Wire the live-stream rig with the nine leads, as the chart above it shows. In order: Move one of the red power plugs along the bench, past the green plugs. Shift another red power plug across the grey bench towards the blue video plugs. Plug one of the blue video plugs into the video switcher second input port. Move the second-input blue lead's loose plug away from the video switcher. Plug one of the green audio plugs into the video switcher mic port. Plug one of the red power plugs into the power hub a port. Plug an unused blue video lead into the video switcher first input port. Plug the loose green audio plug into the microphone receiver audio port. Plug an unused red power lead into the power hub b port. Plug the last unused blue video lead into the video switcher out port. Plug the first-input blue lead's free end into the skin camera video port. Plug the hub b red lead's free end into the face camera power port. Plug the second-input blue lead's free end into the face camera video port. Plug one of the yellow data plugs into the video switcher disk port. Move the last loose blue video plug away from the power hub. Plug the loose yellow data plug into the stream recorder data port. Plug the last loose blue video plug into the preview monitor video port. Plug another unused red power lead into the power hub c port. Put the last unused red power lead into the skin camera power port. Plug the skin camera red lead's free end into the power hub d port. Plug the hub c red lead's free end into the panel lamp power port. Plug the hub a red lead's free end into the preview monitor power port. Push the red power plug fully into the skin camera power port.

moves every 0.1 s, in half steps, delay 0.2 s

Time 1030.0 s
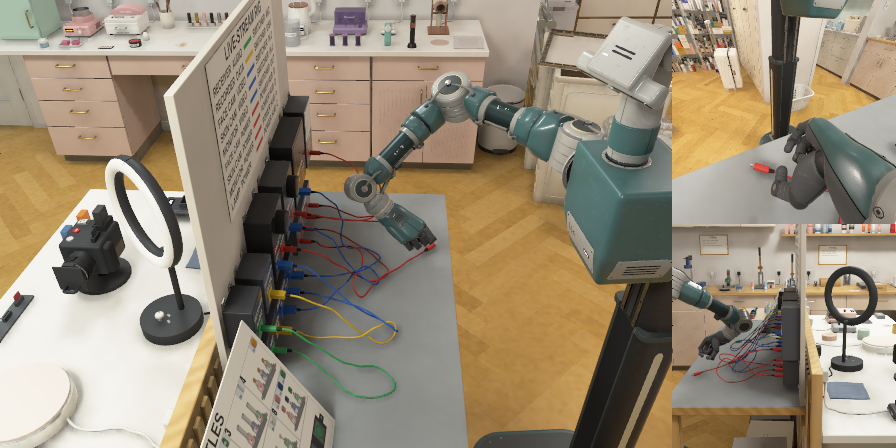C536 R549728550541585534565500424011t517529606i518566608m506544574r490540566l479539560e570646584

hold
R515518511500496500500
R527538523500492500500e515524509
R531550528500492500500e515534511
R527550523501494502500e512530508
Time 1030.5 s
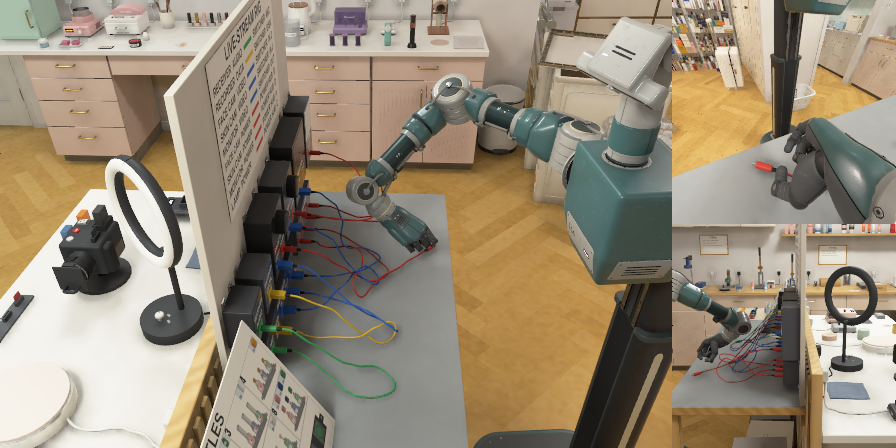C536 R551732552540585535566500425011t517529606i518566608m506544574r490540566l479539560e571648585

R516544513501496502500
R508534503
R504518498
R501506497
hold
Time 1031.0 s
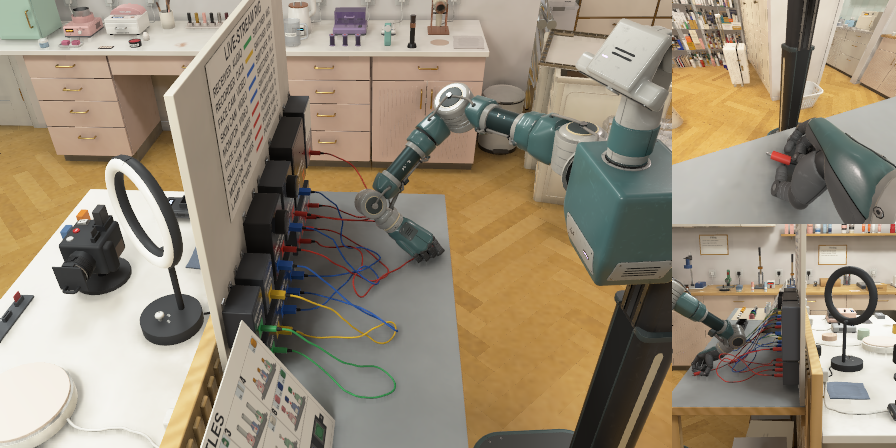C536 R555743557538585537569500428011t518529606i518565608m506544574r490540566l479539560e573654586

hold
R504500498506500493500t500505500i500495500
R503496497511500489500
R503496497
Ri501495500
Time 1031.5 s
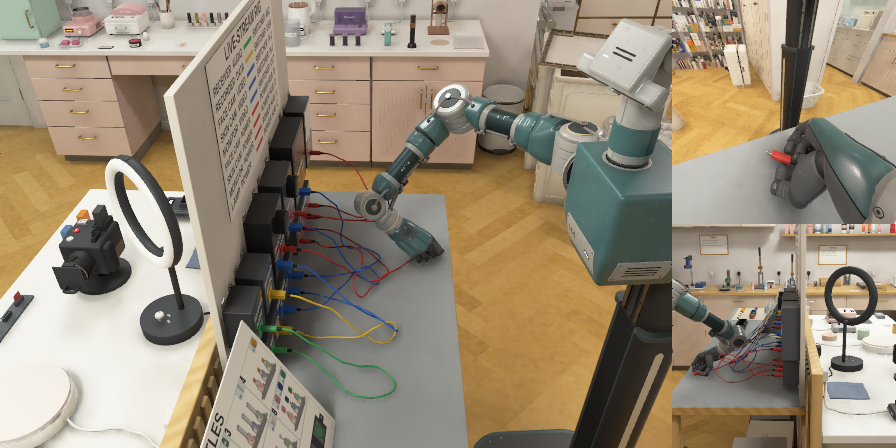C536 R555743557540583539569500428008t518531606i518563608m506544574r490540566l479539559e572655586

R504498498502500499500i501495500
Rt500501500
Rt500503499i500495498
Rt502515492i503485491m500500498r500500498l500501498
Rt503524484i505477483m501500497r500500497l500500497
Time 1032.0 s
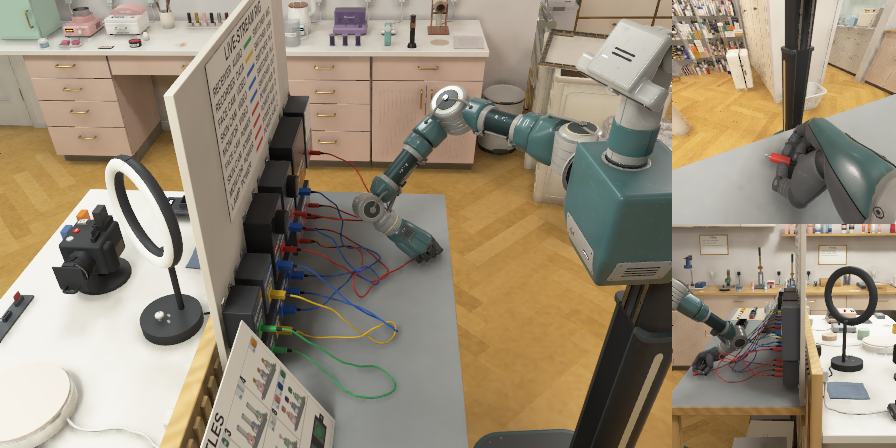C536 R555742557542581540569500428002t518533606i519558608m506544574r490540566l479539559e570655585

Rt503522486i505479485l501500497
Rt502520488i504481487m500500497r500500497l501500497
R504496498m500500497r500500497
R504490498m500500497l500500498
R502484499t502518489i504482488m500500497r500500497l500500498
